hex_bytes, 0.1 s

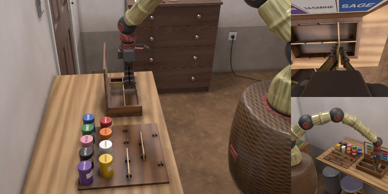R -74 745 1293, 1 100 0, -11 0 99, 3. Base. Camera 809, 0 54 84, 100 0 0

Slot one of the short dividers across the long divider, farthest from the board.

7FD80282A806807800FFE800800800
